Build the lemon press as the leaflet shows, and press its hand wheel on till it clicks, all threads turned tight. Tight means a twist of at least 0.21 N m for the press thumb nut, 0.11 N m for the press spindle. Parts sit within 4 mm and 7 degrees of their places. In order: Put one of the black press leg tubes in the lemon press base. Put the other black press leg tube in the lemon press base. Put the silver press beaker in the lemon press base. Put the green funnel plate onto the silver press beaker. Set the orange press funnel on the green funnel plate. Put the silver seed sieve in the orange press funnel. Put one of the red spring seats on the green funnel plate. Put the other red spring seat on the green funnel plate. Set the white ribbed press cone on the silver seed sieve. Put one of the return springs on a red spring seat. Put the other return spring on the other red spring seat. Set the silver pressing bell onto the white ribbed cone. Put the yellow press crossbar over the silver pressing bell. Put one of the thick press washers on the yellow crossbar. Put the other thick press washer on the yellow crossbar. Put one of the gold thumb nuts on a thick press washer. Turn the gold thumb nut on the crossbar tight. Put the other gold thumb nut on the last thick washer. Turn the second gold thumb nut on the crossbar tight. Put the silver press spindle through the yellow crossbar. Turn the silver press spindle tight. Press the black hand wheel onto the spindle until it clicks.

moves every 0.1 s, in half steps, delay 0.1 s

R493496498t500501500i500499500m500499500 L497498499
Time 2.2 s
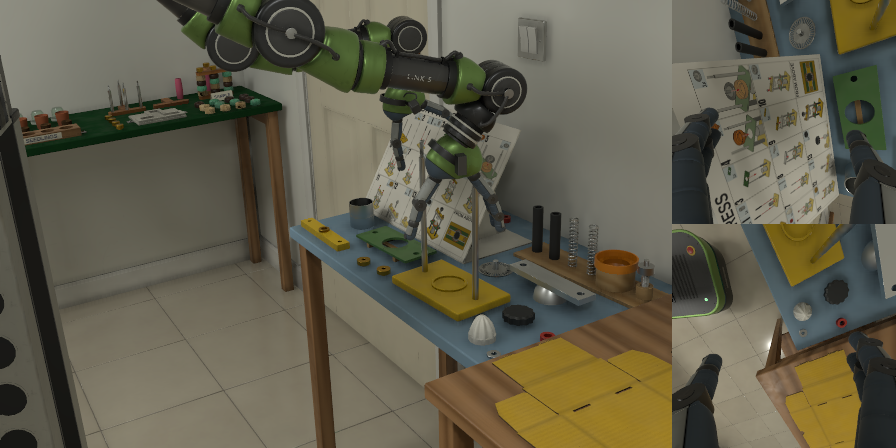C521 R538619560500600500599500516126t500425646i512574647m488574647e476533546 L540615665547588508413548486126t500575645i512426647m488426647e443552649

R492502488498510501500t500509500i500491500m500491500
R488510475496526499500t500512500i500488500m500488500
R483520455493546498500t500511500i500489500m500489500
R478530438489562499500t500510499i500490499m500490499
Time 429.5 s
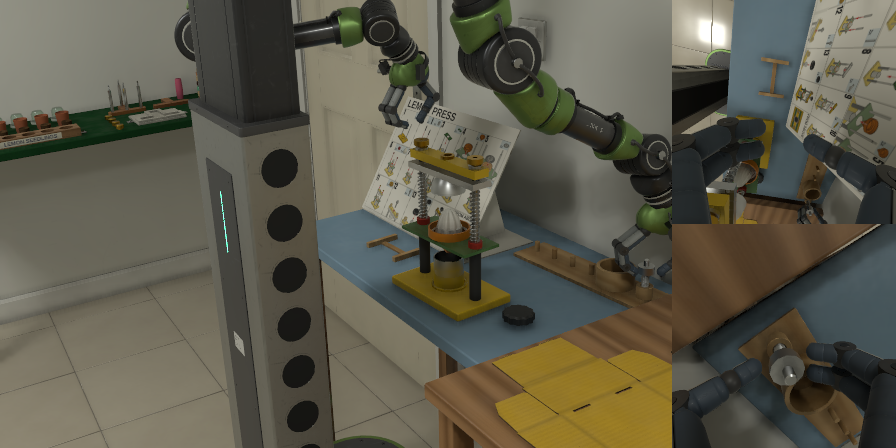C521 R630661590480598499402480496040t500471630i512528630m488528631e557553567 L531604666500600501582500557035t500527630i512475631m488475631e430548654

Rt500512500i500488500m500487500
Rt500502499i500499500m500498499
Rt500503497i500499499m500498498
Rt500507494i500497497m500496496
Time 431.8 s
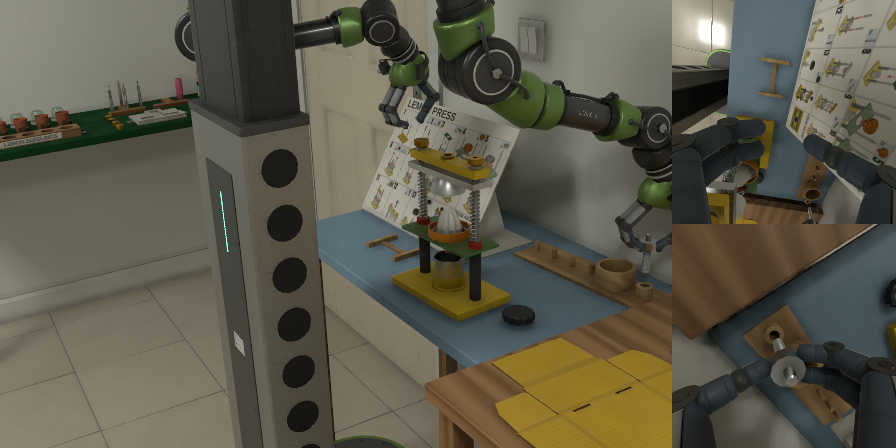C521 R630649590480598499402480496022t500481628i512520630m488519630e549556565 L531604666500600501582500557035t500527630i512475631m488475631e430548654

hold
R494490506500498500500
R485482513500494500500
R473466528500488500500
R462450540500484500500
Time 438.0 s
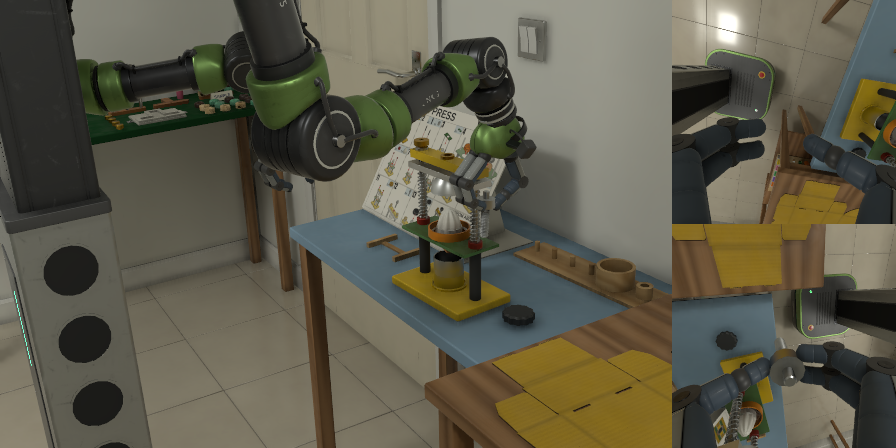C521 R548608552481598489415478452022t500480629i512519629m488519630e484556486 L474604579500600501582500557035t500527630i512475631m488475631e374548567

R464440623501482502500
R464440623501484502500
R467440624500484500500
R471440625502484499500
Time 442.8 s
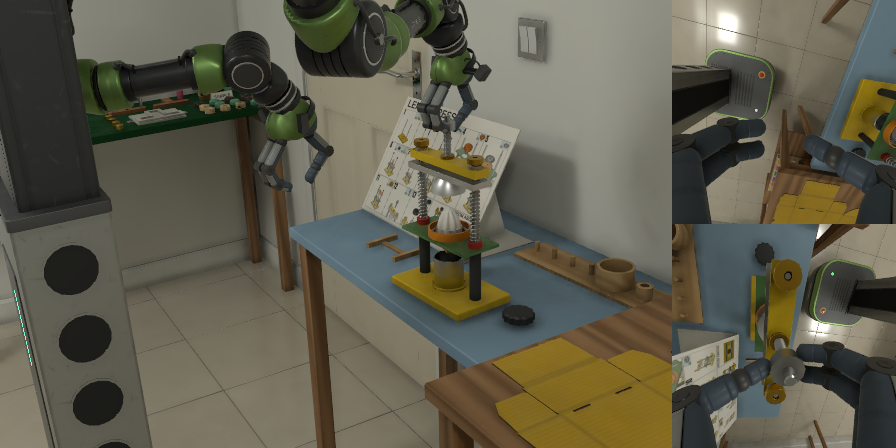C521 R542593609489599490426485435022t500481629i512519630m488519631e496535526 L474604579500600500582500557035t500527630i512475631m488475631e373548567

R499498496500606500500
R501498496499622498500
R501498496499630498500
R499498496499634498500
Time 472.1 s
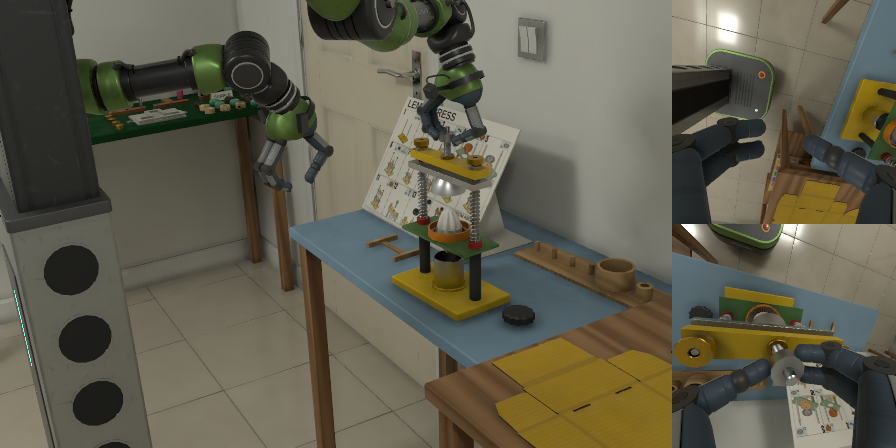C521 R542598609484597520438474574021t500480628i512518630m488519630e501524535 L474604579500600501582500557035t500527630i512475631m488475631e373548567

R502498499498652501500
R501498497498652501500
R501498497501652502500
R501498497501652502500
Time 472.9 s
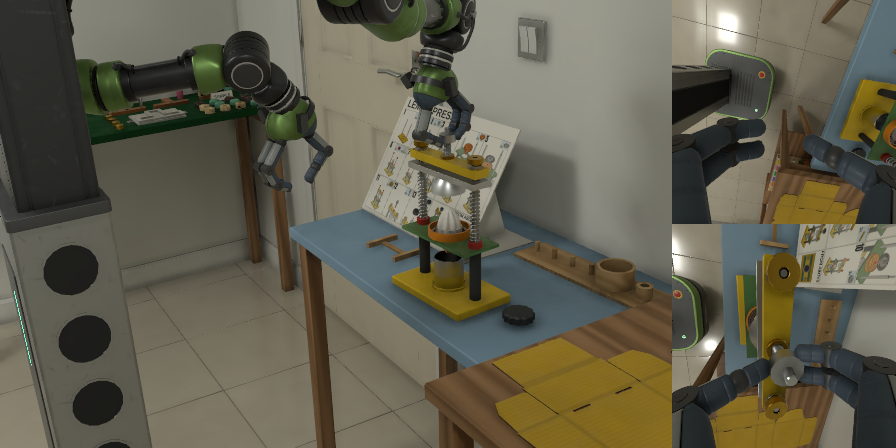C521 R542598609522597513580475554021t500480628i512518630m488519630e505520537 L474604579500600500582500557035t500527630i512475631m488475631e373548567

R503498497503654501500
R503498497503654501500
R503498495503654501500
R503498495504652499500t500515492i500488494
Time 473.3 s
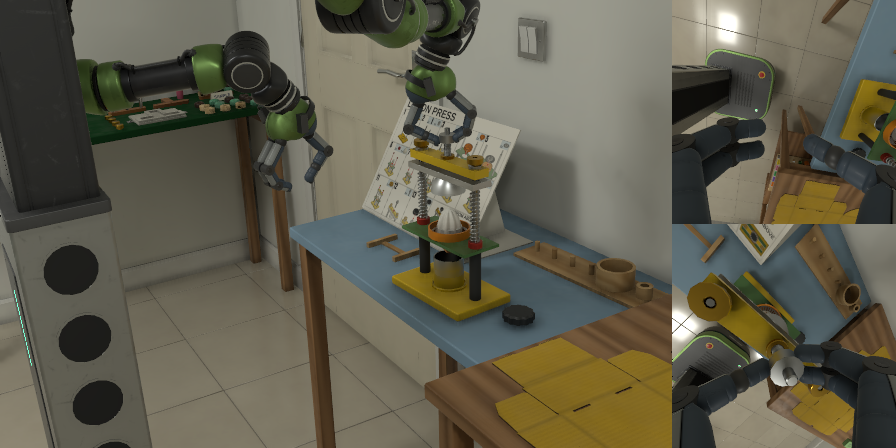C521 R543598609525597492594474477021t500480628i512518630m488518630e504523535 L474604579500600500582500557035t500527630i512475631m488475631e373548567

R503498495504652499500
R501498496504652499500
R501498496504654499500
R501498496504640499500
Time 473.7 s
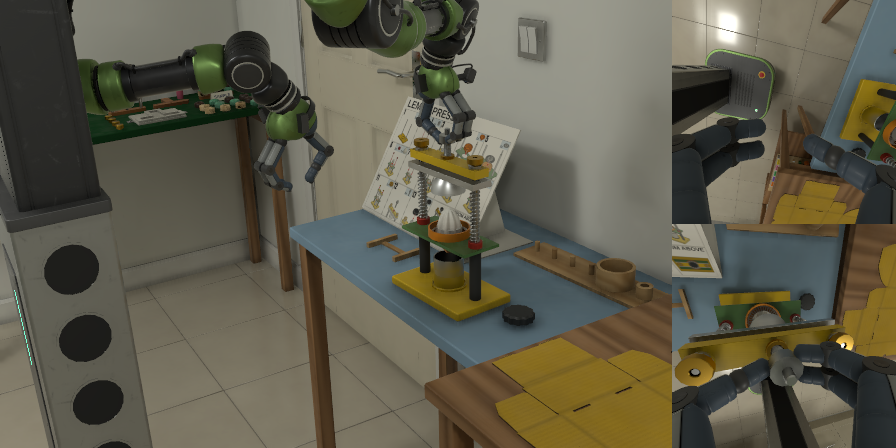C521 R543599609511596476545473415021t500480628i512517630m488518630e502527532 L474604580500600500582500557035t500527630i512475631m488475631e373548568

R501498496504616499500
R499498496504582499500
R497498497503548497500
Ri500491494m500486492
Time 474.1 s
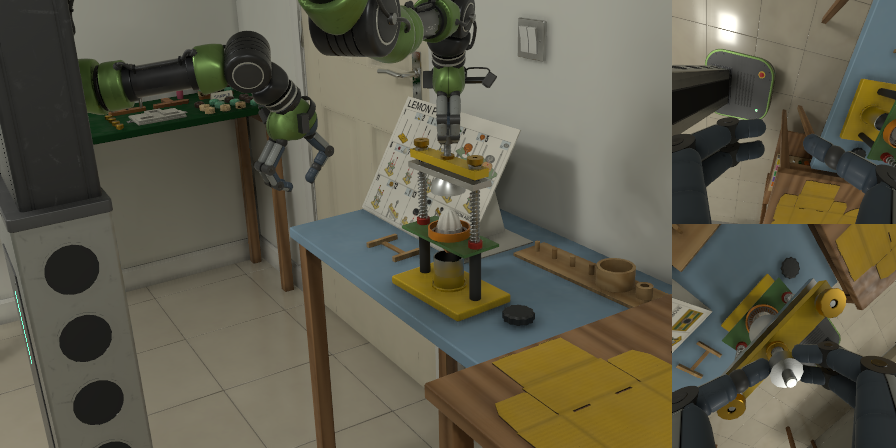C521 R543599609495597474486474404021t500480628i512516630m488519631e501530530 L474604579500600500582500557035t500527630i512475631m488475631e373548568

hold
hold
R493498498500502500500
hold
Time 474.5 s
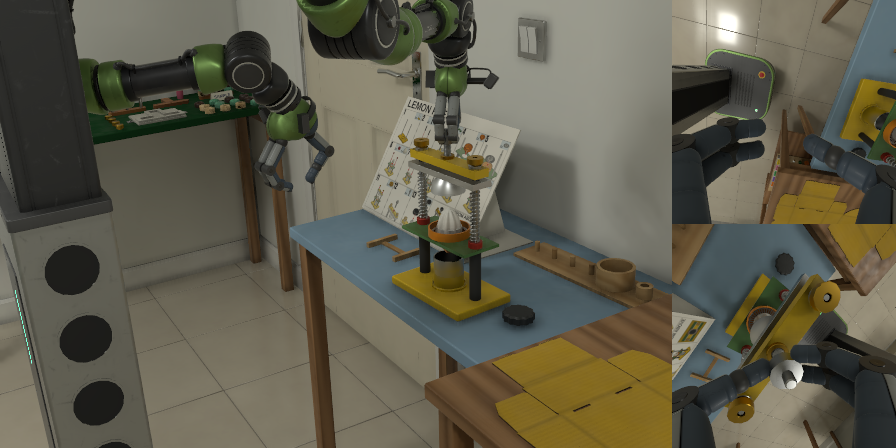C521 R543599608493597476472475407020t500480628i512514629m488520631e501530530 L474604579500600500582500557035t500527630i512475631m488475631e373548567

hold
R497498497500500500500
hold
hold
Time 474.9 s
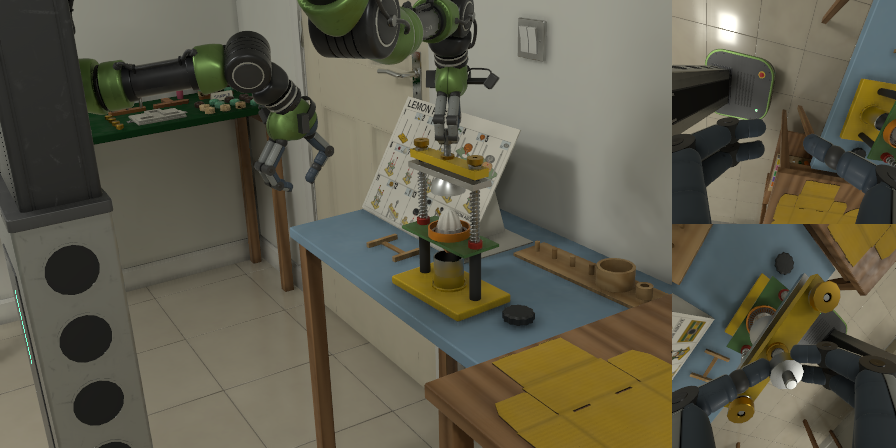C521 R543599608492597476473474407020t500480628i512514629m488520631e501530530 L474604579500600500582500557035t500527630i512475631m488475631e373548567

hold
Rt500513494i500494496m500487492
R495498497t500505498i500497498m500494497
R491498499t500499500i500501500m500500501
Rt500498500i500502500m500501500
Rt500497500i500503500m500503500
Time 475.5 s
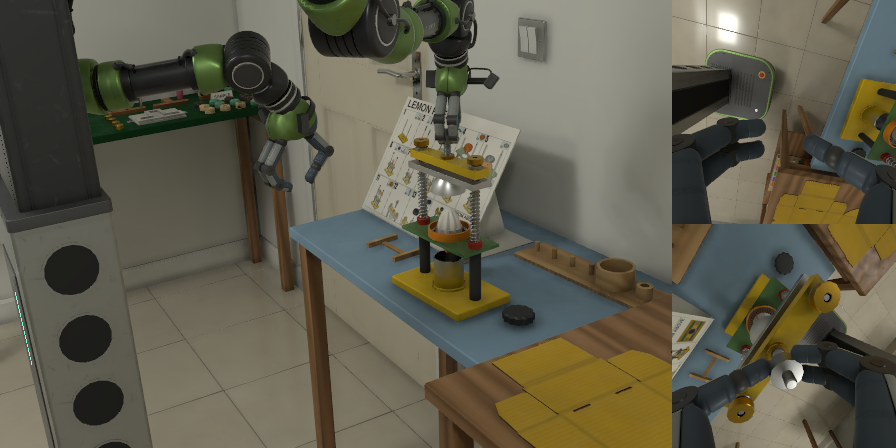C521 R543599608492597476473474407022t500479628i512515629m488521631e501530530 L474604579500600500582500557035t500527630i512475631m488475631e373548567

Rt500497500i500504500m500504500
Rt500497500m500504500
Ri500503500
R500496500
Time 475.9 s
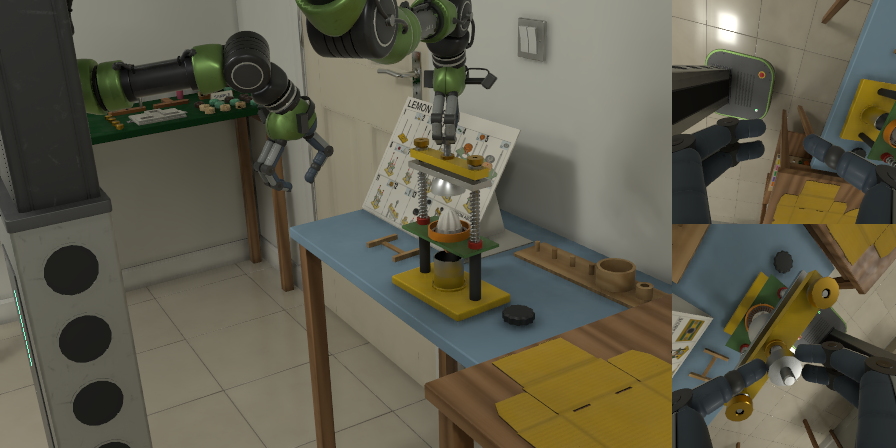C521 R542599608492597475472474407029t500476628i512519630m488523631e501530530 L474604579500600501582500557035t500527630i512475631m488475631e373548567

R502482499t500501500
R501464497i500504500
R510452497502484499500
R522448495500462500500t500500501
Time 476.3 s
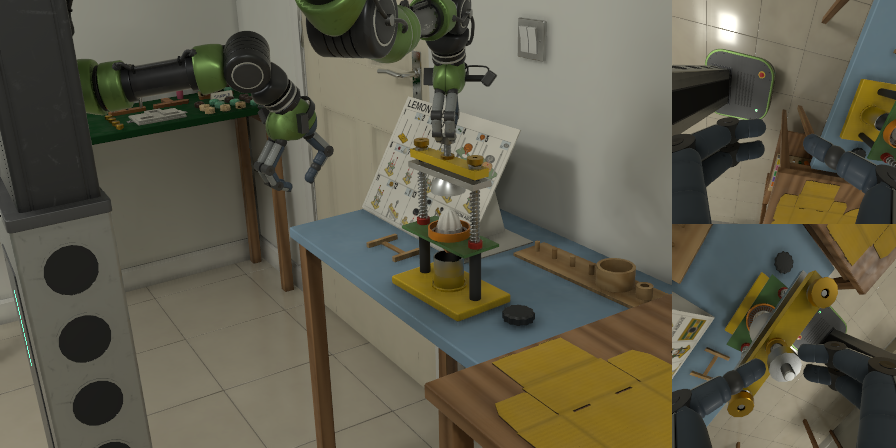C521 R542597609492597476472475407032t500475628i512521630m488525631e501530530 L474604579500600500582500557035t500527630i512475631m488475631e373548567

R534456495500440500500t500499501m500500499
R542468495497426499500t500499501i500501501
R546484492497420499500
R546490492497416499500
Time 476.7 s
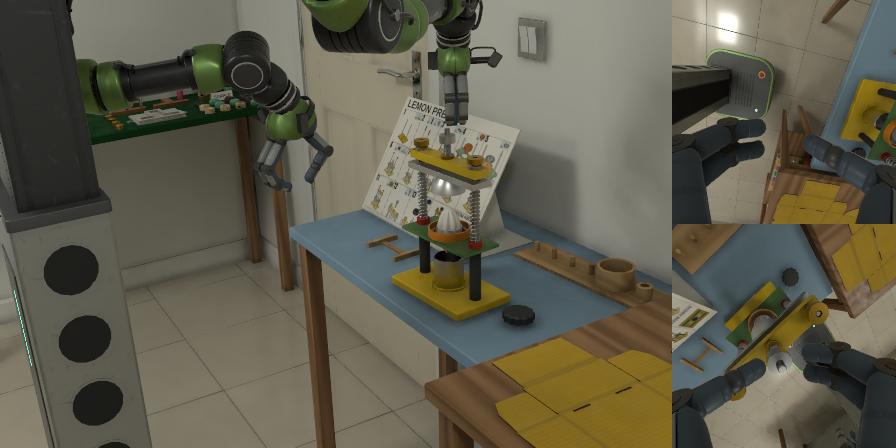C521 R546590608498597475492475404033t500475629i512524630m488525631e503528531 L474604579500600501582500557035t500527630i512475631m488475631e373548567

R541494491500414500500
R539494491499414498500
R534496489499414498500
R532496490499414498500
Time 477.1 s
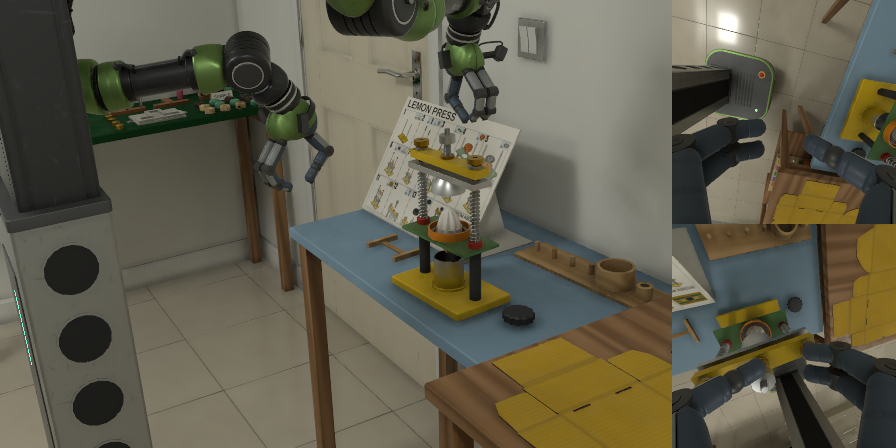C521 R554589607512596476541473413034t500474629i512525631m488525631e508523533 L474604579500600500582500557035t500527630i512475631m488475631e373548567

R529498486499414498500
R529498486501416497500
R525500486501416497500
R525500486501416497500
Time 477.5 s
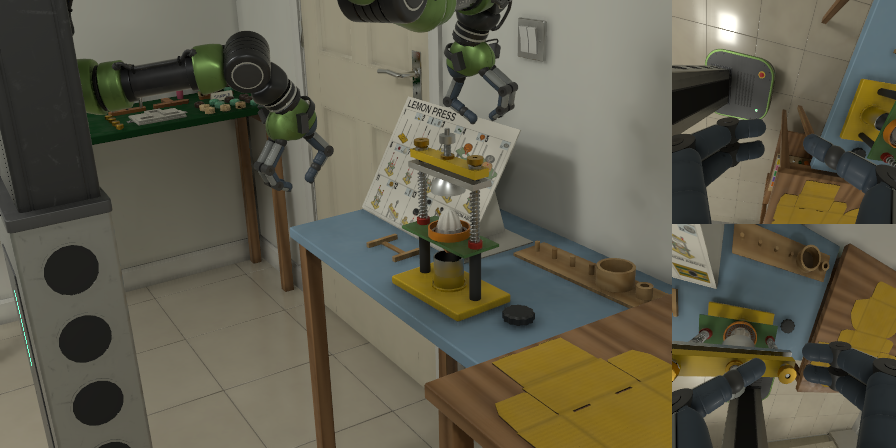C521 R560589606523596484576472442034t500474629i512525631m488525631e512519534 L474604579500600501582500557035t500527630i512475631m488475631e373548567

R522500484501414497500
R522502482499414498500
R519504481501414497500
R517504480501414497500
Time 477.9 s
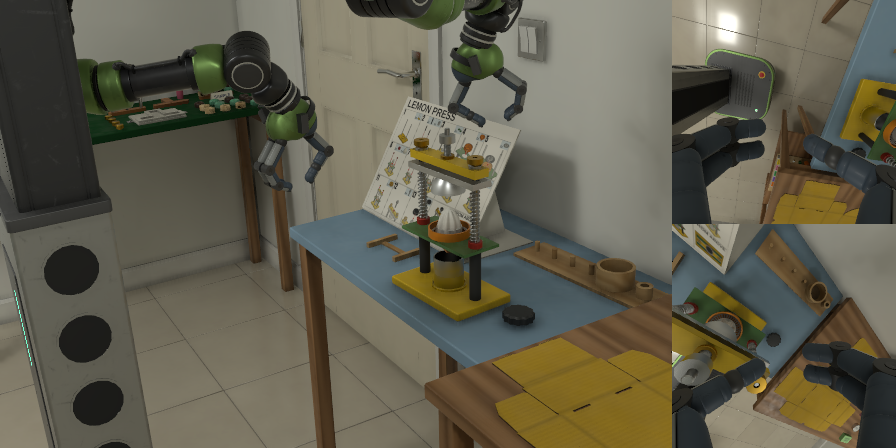C521 R564589604529596497594471482034t500474629i512525631m488525631e514517533 L474604579500600501582500557035t500527630i512475631m488475631e373548567

R514506479502414499500
R513506477500416500500
R513506477500416500500
R512506477500416500500
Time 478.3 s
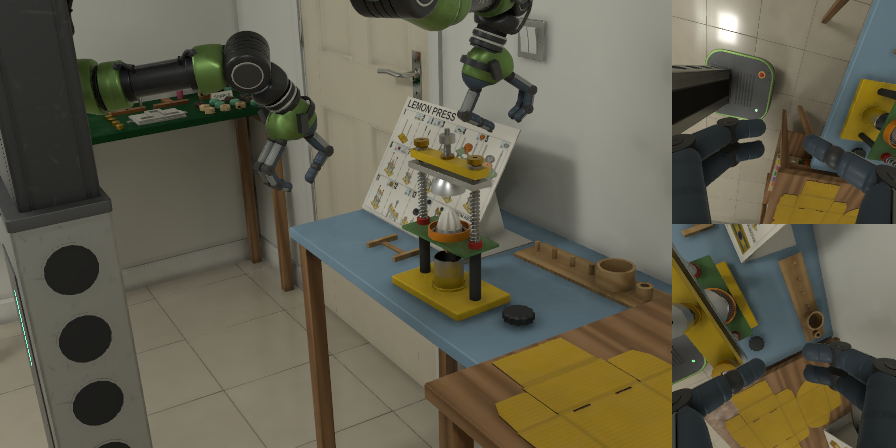C521 R567590602528595512591470527034t500474629i512525631m488525631e515518532 L474604579500600500582500557035t500527630i512475631m488475631e373548567

R511506475500414500500
R509508476500414500500
R508506474500414500500
R508506474500414500500
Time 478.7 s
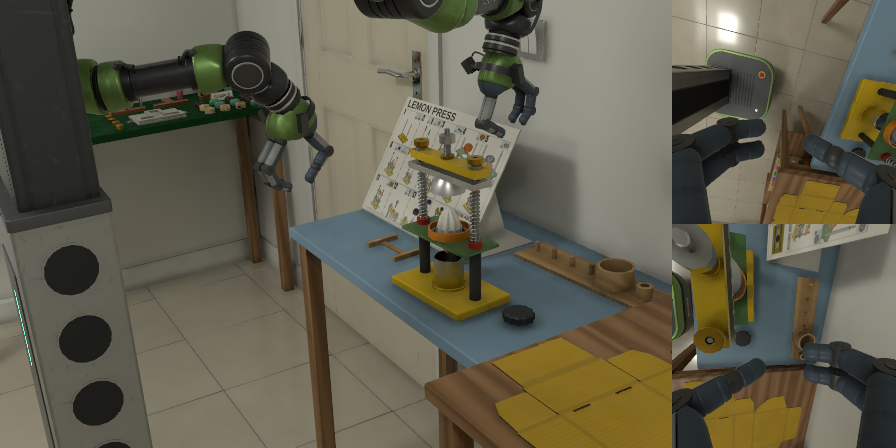C521 R569591599520595523569470566034t500474629i512525631m488525631e517518531 L474604579500600501582500557035t500527630i512475631m488475631e373548567

R508506472498414501500
R505508471496414501500
R503508472496414501500
R503508470496416501500
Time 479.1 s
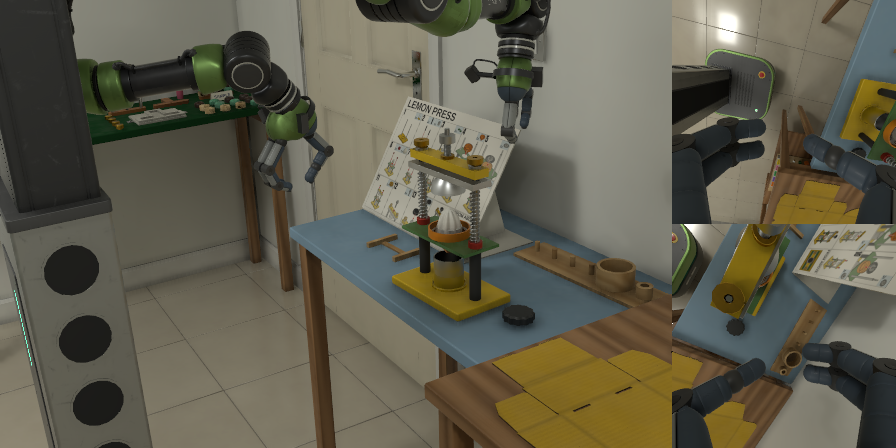C521 R570593595506595529531470590034t500474629i512525631m488525631e518519529 L474604579500600501582500557035t500527630i512475631m488475631e373548567

R503506470496416499500
R503506470495416497500
R500508468493414498500
R500508468492414496500
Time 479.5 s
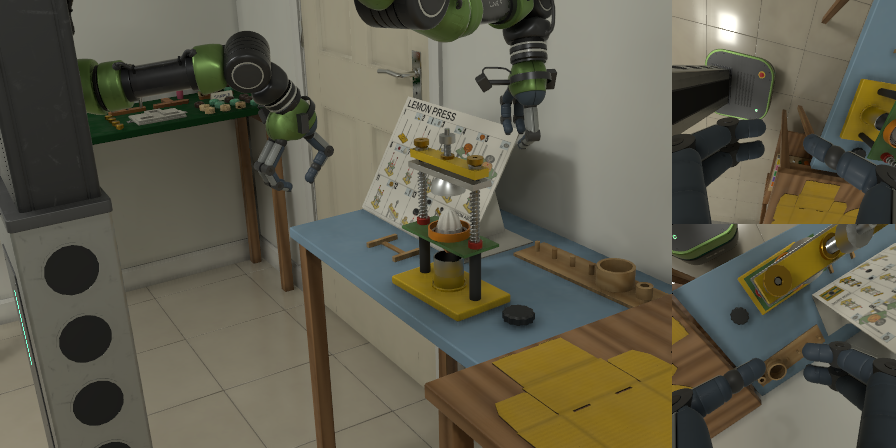C521 R571594591493596527487472595034t500474629i512525631m488525631e517521527 L474604579500600501582500557035t500527630i512475631m488475631e373548567

R498510469492414496500
R496510470494416494500
R496510470493416492500
R495512470493416492500
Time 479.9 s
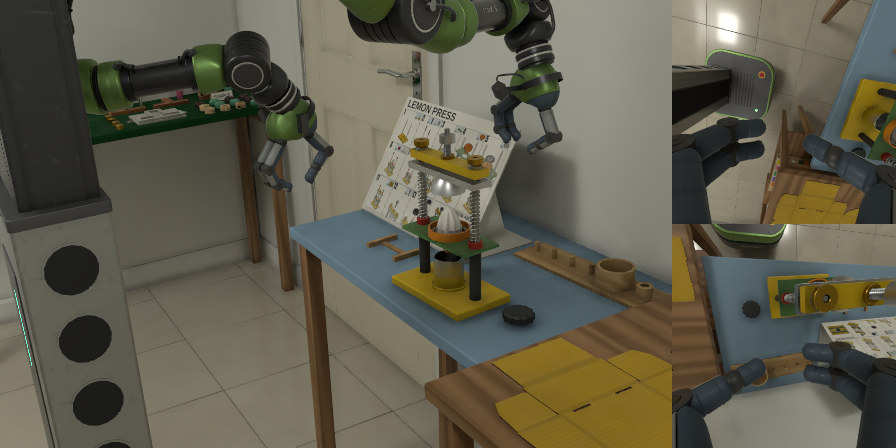C521 R571596586484597517444476579034t500474629i512525631m488525631e514526525 L474604579500600501582500557035t500527630i512475631m488475631e373548567

R492514469494416489500
R490514470494416489500
R490516470496416487500
R489518472498416486500
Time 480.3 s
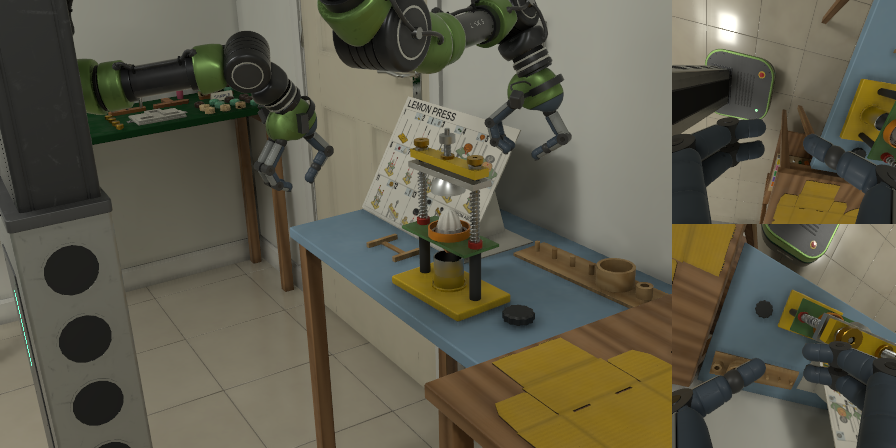C521 R570598582483598506413482546034t500474629i512525631m488525631e509534519 L474604579500600500582500557035t500527630i512475631m488475631e373548567

R488520470499416484500
R486520471501416483500
R486520471505416484500
R486520471505418484500
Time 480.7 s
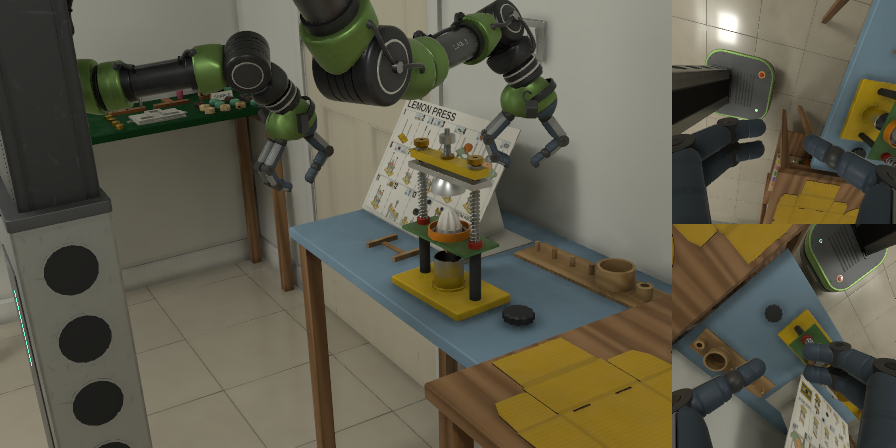C521 R568602577490599499401490502034t500474629i512525631m488525631e502543511 L474604579500600500582500557035t500527630i512475631m488475631e373548567

R488518475506430486500
R491514480505446490500
R494510487504466494500
R498504492503482497500
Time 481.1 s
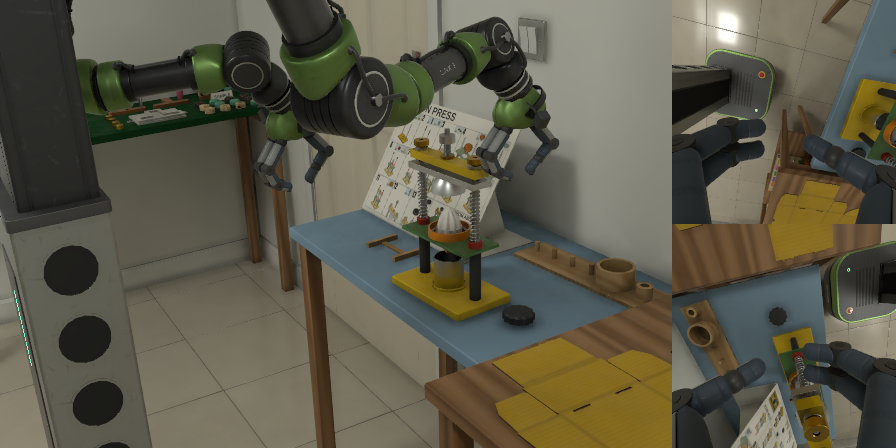C521 R567604574498600499406498465034t500474629i512525631m488525631e495550501 L474604579500600501582500557035t500527630i512475631m488475631e373548567

hold
hold
hold
hold
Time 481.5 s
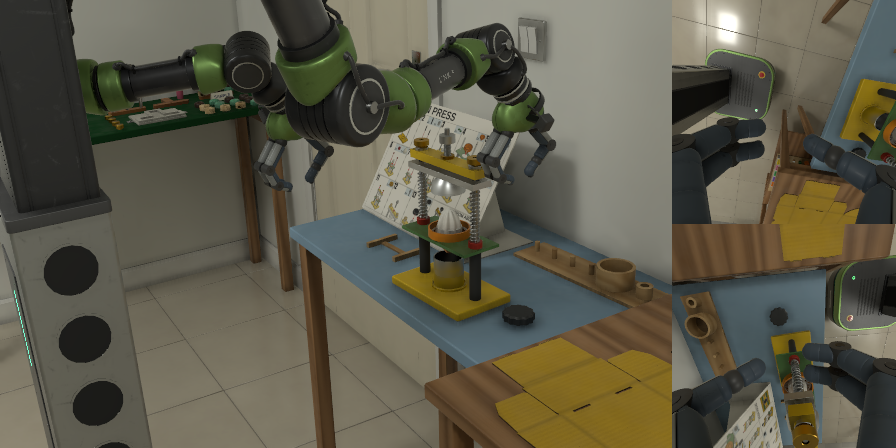C521 R566605573500600500411500454034t500474629i512525631m488525631e494551499 L474604579500600501582500557035t500527630i512475631m488475631e373548567

Rt500495505i500504504m500504504
Rt500481514i500517513m500517513
Rt500464517i500535517m500535517
Rt500460511i500538512m500538512
Rt500472504i500532503m500531503
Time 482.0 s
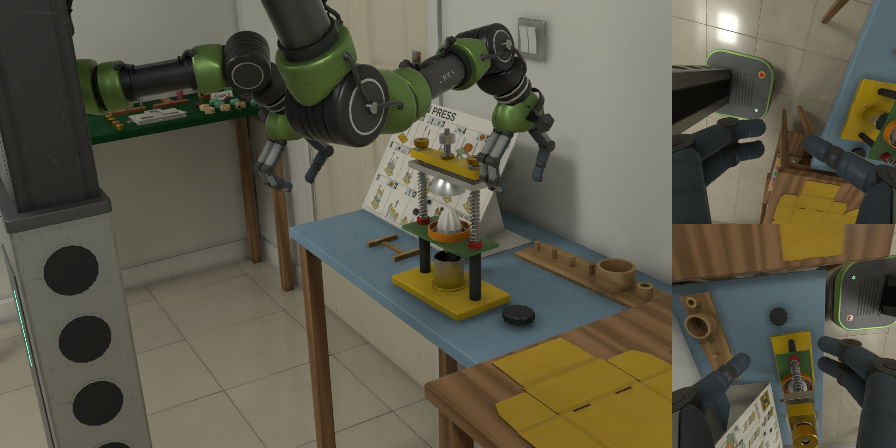C521 R566605573500600500411500454084t500449645i512549646m488549646e494551499 L474604579500600501582500557035t500527630i512475631m488475631e373548567

Rt500483499i500518499m500518499
hold
hold
hold
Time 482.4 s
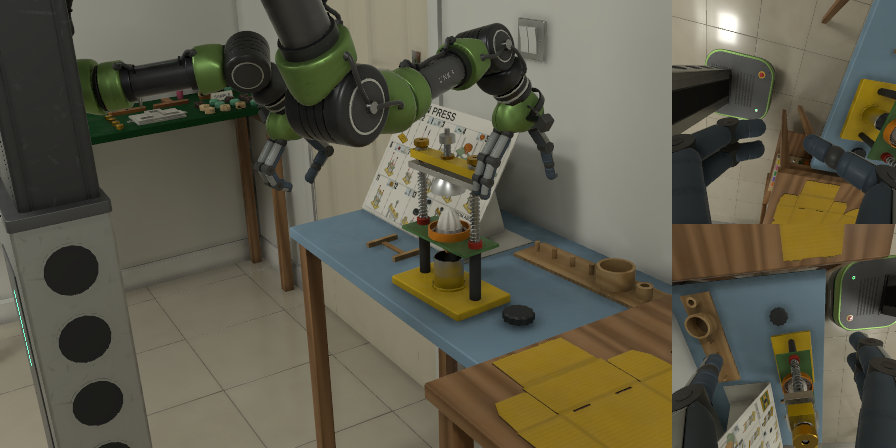C521 R566605573500600500411500454126t500426646i512574647m488574647e494551499 L474604579500600501582500557035t500527630i512475631m488475631e373548567

R497504499 L499504498
R497514499e500516500 L499514498e502516499
R497530499e500530500 L499530498e500532500
R499546498e500546500 L497544499e500546500
R499558498e500552500 L497558499e500554500
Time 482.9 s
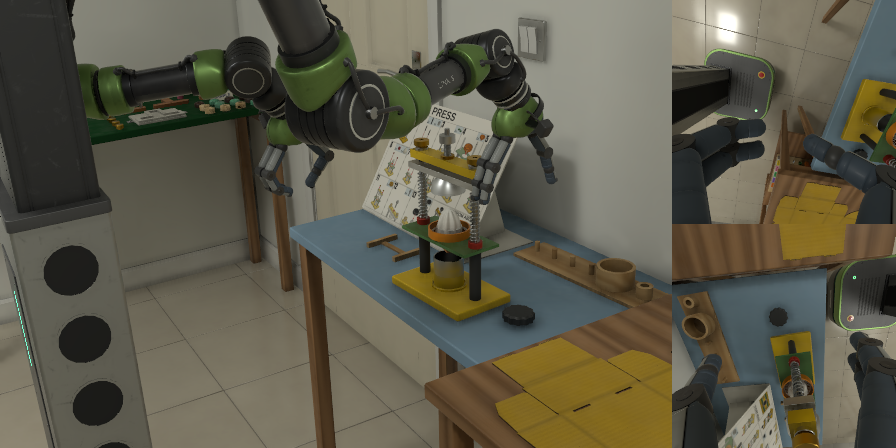C521 R566608573500600500411500454126t500425645i512574647m488575646e494552499 L474607579500600501582500557035t500527630i512475631m488475631e373550567

R499564498e500556500 L499564498e500556500
R499564498e500556500 L499566498e502558499
R499560498e500556500 L499560498e502558499
R499556498e500556500 L499558498e500556500
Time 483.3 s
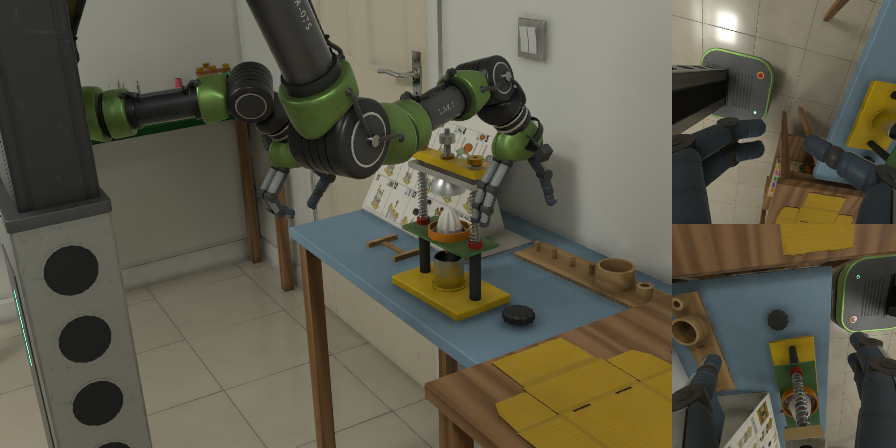C521 R566619573500600500411500454126t500425645i512574647m488575646e494561499 L474618579500600501582500557035t500527630i512475631m488475631e373559567

R499552498e500556500 L499552498e500556500
R499552498e500556500 L497552499e500556500
R497552499e500556500 L497552499e500556500
R497552499e500556500 L497554499e500556500
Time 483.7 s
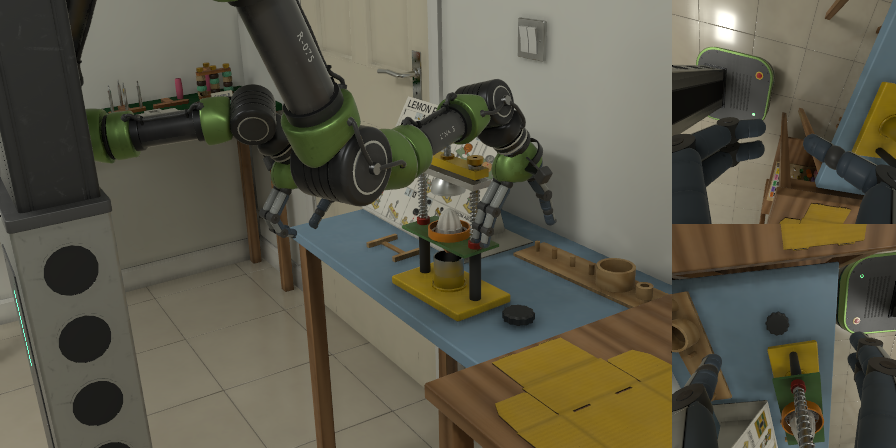C521 R566628573500600500411500454126t500425645i512574647m488575646e494570499 L474626579500600501582500557035t500527630i512475631m488475631e373568567

R497554499e500556500 L499556496e500556500
R499554498e500556500 L499556496e502556499
R499554498e500556500 L499554498e502556499
R499554498e500556500 L499552498e502556499
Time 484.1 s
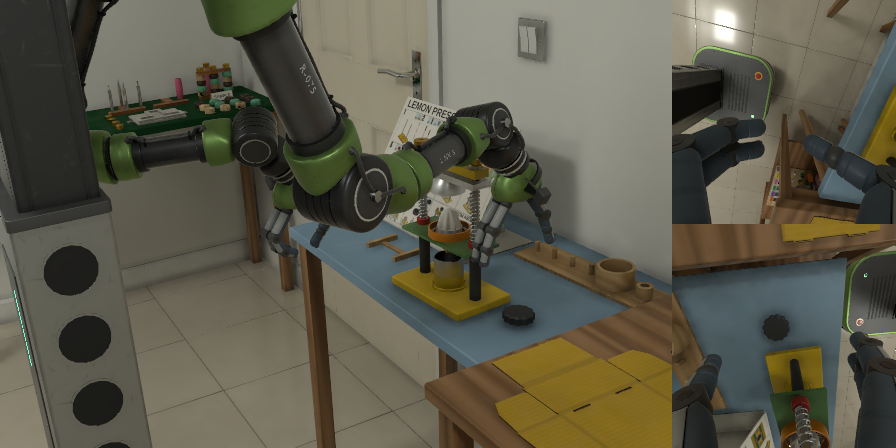C521 R566637573500600500411500454126t500425645i512574647m488575646e494579499 L474636579500600501582500557035t500527630i512475631m488475631e373577567

R499550498e500556500 L499548498e502556499
R499540498e500556500 L499540498e500556500
R499526498e500540500 L499528498e500540500
hold
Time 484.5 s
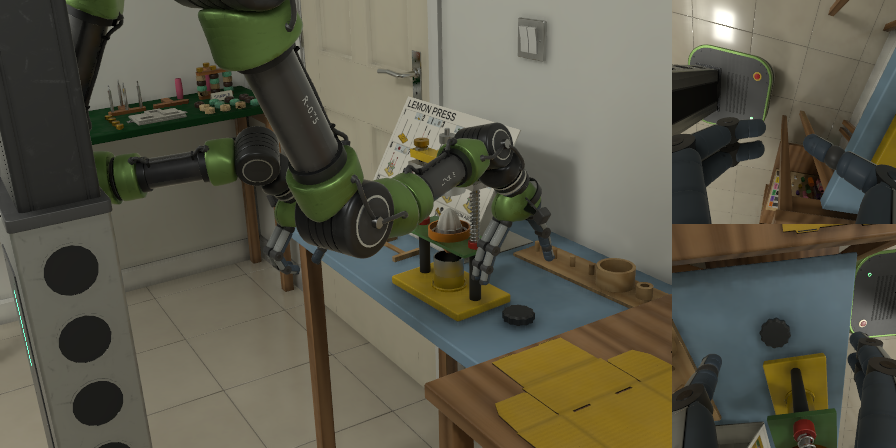C521 R566644573500600500411500454126t500425645i512574647m488575647e494588499 L474643579500600501582500557035t500527630i512475631m488475631e373586567

hold
hold
hold
R501506502t500509500i500491500m500491500
R502510506t500512500i500488500m500487500
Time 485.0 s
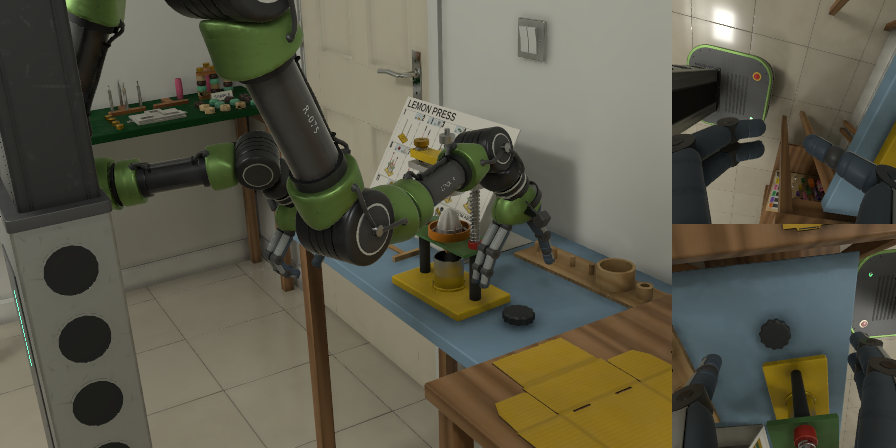C521 R566645573500600500411500454126t500425645i512574647m488574647e494591499 L474644579500600501582500557035t500527630i512475631m488475631e373588567

R505516509t500512500i500489500
R506520511t500511499i500490499m500489499
R508524512t500511500i500489500m500489500
R509526514500498500500t500512500i500489500m500488500
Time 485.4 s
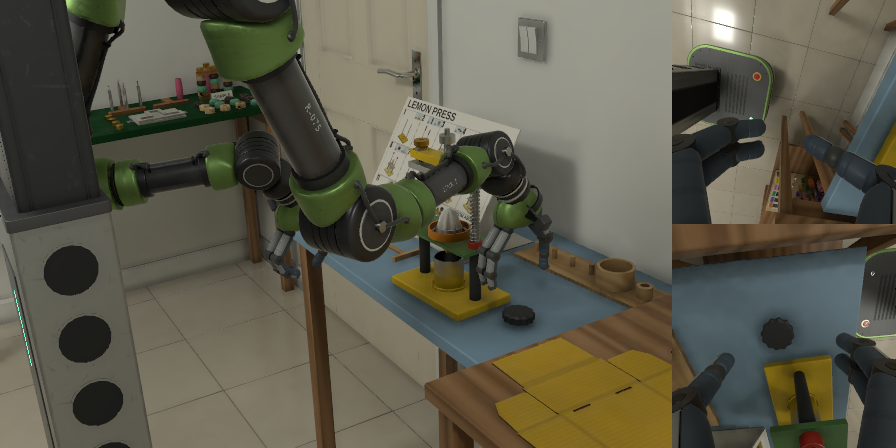C521 R567648574500600500411500454105t500439646i512561647m488560647e495590501 L474644579500600501582500557035t500527630i512475631m488475631e373588567

R509528514t500512500i500489500m500488500
R508528510t500502500i500499500m500498500
R504528507t500511500i500491500m500491500
R503526503t500503500i500496500m500496500
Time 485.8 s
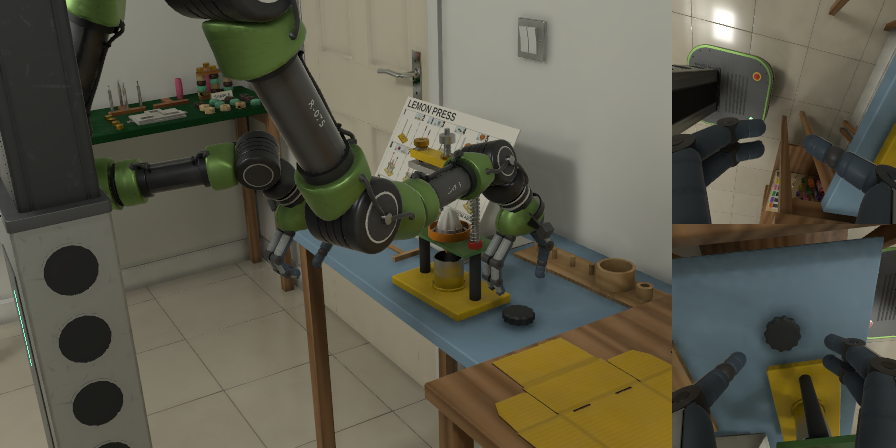C521 R569653577500600500411500454081t500451646i512550647m488548647e497588503 L474644579500600501582500557035t500527630i512475631m488475631e373588567

R500522500
R499518498t500505500i500496500m500495500
R499516498t500499500i500499500m500501500
R499512498t500499500m500501500
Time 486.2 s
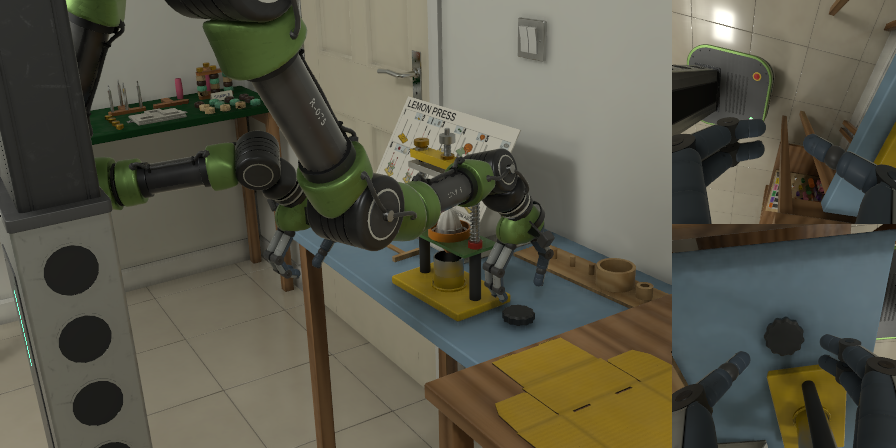C521 R569657577500600500411500454069t500457646i512544647m488542647e498588504 L474644579500600501582500557035t500527630i512475631m488475631e373588567

Rm500502500
hold
hold
hold
R497516499
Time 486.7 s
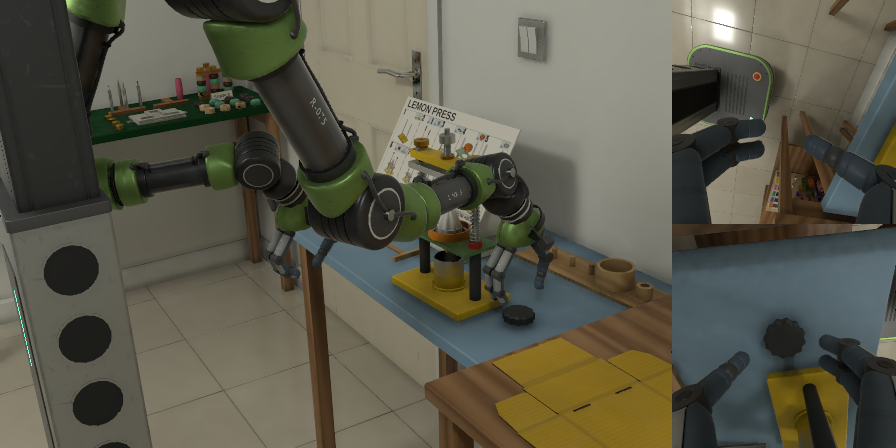C521 R569658577500600500411500454072t500455646i512544647m488544647e498587504 L474644579500600501582500557035t500527630i512475631m488475631e373588567

R499534498
R499550498
R499554498
R499548498
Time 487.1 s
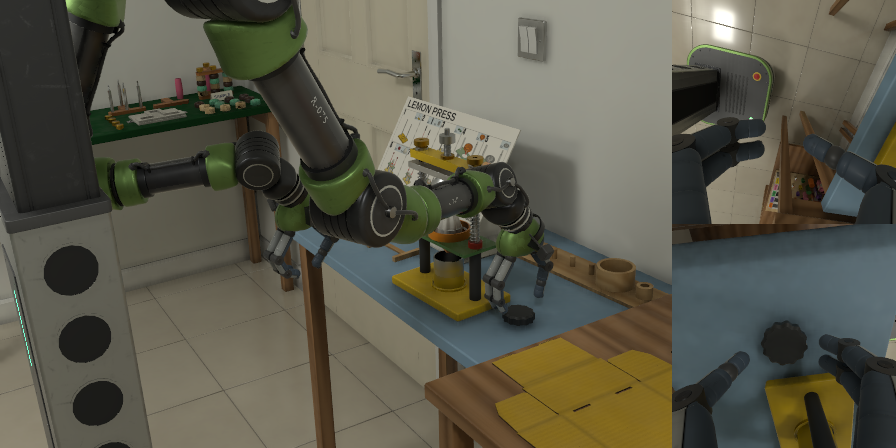C521 R569663577500600500411500454072t500455646i512544647m488544647e499587505 L474644579500600501582500557035t500527630i512475631m488475631e373588567

R497538499
R497524499
hold
hold
